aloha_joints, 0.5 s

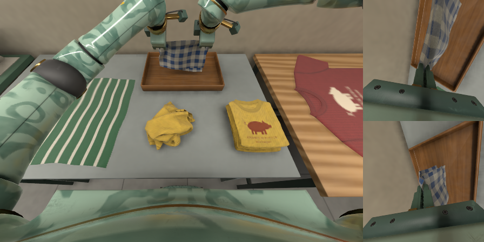R joints 125 12 -125 74 -113 59 -35, 711 -89 995, 63 0 -78, -78 2 -63, 3. L joints 87 13 -61 74 71 -104 -9, 706 77 992, 61 -1 -79, -79 2 -61, 4. Torso joints 254. Base. Head 0 60. Camera 169 0 1271, 50 0 -87, 0 -100 0
[1.516, 0.220, -1.060, 1.294, 1.240, -1.808, -0.160, 0.03, 2.177, 0.207, -2.180, 1.299, -1.965, 1.021, -0.603, 0.03, 0.254, 0.000, 0.000, 0.000, -0.001, 1.050]

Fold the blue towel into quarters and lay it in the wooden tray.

[1.542, 0.102, -1.098, 0.933, 0.969, -1.387, -0.418, 0.00, 2.011, 0.101, -2.165, 0.946, -2.010, 0.871, -0.658, 0.02, 0.254, 0.000, 0.000, 0.000, -0.001, 1.050]
